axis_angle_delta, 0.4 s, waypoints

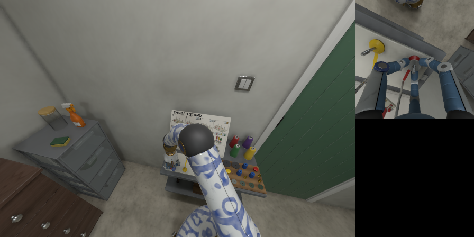R 394 338 36, -1 -1 -100, 0 100 -1, 23, tips 0 -21 146, 16 9 146, -16 9 146. Base. Camera 21 177 784, 73 23 -65, 30 -95 0

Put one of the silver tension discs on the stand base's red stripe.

position: 0.0 0.0 -0.7; gripper: 0.7; thumb: 0.0 1.6 -0.8; index: -1.1 -1.1 -0.7; middle: 0.9 -0.9 -0.6
base: 0.0 0.0 0.0
